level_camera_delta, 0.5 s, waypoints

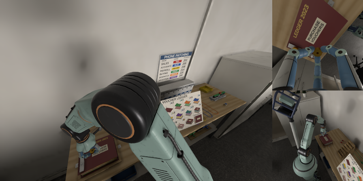R -257 591 234, 1 100 0, 42 -1 -91, 20, tips 0 -18 146, 16 8 146, -15 9 145. Base. Camera 738, 0 57 82, 100 0 0

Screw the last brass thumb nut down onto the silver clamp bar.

R452513468500459501485t500511495i488492494m511493494 B500500500
